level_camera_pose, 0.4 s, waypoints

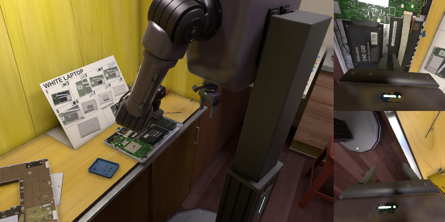R 234 684 1089, -1 100 0, -51 0 86, 76. L -62 713 986, -20 97 13, -82 -24 53, 13. Base. Camera 1501, 3 54 84, 100 -5 0
R559671522499600500449500586076 L484678497480597513418476553013 B500500500

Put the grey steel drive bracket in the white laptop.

R559671522500600500450500586076 L484679497479597512417476550013
